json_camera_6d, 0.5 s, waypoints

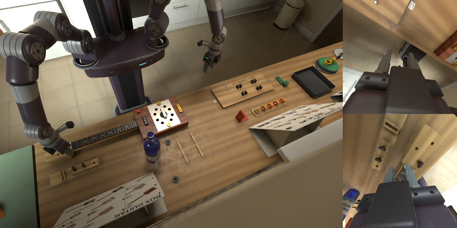R -486 169 834, -5 50 86, -89 -42 19, 32. L 217 -268 1052, -5 50 87, -72 58 -38, 46. Base. Camera 948, 5 -50 -86
{"right": {"position": [-0.486, 0.169, 0.834], "rotation": [-0.458, 0.756, -0.467, -0.887, -0.419, 0.193], "gripper": 0.032}, "left": {"position": [0.217, -0.268, 1.052], "rotation": [0.694, 0.643, -0.324, -0.718, 0.584, -0.379], "gripper": 0.046}, "base": [0.000, 0.000, 0.000]}

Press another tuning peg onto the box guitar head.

{"right": {"position": [-0.433, 0.211, 0.821], "rotation": [0.360, 0.815, -0.454, -0.932, 0.292, -0.215], "gripper": 0.032}, "left": {"position": [0.217, -0.268, 1.053], "rotation": [0.694, 0.643, -0.324, -0.718, 0.584, -0.379], "gripper": 0.046}, "base": [0.000, 0.000, 0.000]}
